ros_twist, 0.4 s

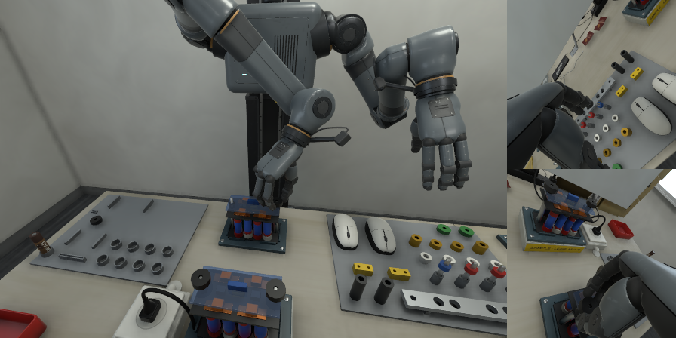R 476 40 858, 0 0 -100, 64 -77 0, 23, tips 18 25 124, 25 65 124, 6 64 124, -14 43 56. L 438 346 945, -13 27 -96, -98 11 16, 96, tips 17 13 122, 29 -106 123, 6 -107 125, -18 -107 121. Base. Camera 885 39 1190, -85 -10 -52, -11 99 -2

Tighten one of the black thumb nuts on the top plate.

right_twist: {linear: {x: 0.000, y: 0.000, z: 0.000}, angular: {x: 0.00, y: 0.00, z: 0.00}}
right_gripper: {position: 0.030}
right_thumb: {thumb_x: -0.003, thumb_y: -0.005, thumb_z: 0.000}
right_index: {index_x: 0.001, index_y: 0.010, index_z: 0.000}
right_middle: {middle_x: 0.000, middle_y: 0.010, middle_z: 0.000}
right_ring: {ring_x: 0.000, ring_y: -0.003, ring_z: 0.013}
left_twist: {linear: {x: 0.000, y: 0.000, z: 0.000}, angular: {x: 0.00, y: 0.00, z: 0.00}}
left_gripper: {position: 0.096}
left_thumb: {thumb_x: 0.000, thumb_y: 0.000, thumb_z: 0.000}
left_index: {index_x: 0.000, index_y: 0.000, index_z: 0.000}
left_middle: {middle_x: 0.000, middle_y: 0.000, middle_z: 0.000}
left_ring: {ring_x: 0.000, ring_y: 0.000, ring_z: 0.000}
cmd_vel: {linear: {x: 0.000, y: 0.000}, angular: {z: -0.002}}
